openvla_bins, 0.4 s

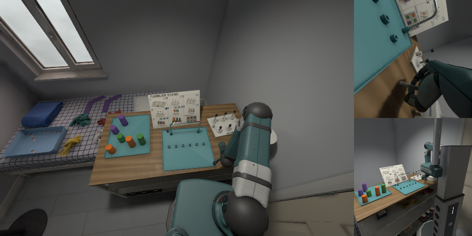R 356 241 976, 44 41 80, -11 -86 50, 0, tips 18 33 106, 19 54 108, 6 44 67. Base. Camera 959, 0 -61 -79

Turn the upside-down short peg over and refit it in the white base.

128 127 127 136 144 76 0 128 128 128 128 128 128 128 128 128 128 128 128
